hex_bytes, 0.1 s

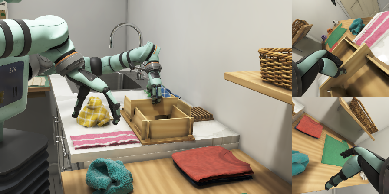R -107 240 681, 0 100 0, 97 0 -23, 81, tips 13 -10 103, 18 89 104, 3 90 105. L 44 344 1174, 2 100 -2, -31 3 95, 0, tips 12 -33 104, 18 -45 105, 3 -46 105. Base. Camera 443, 1 27 96, 100 -3 0

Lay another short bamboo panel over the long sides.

8008008008008008000008008008008008008008008008008017FF80D800800800FFF800800800800800800800800800800800800
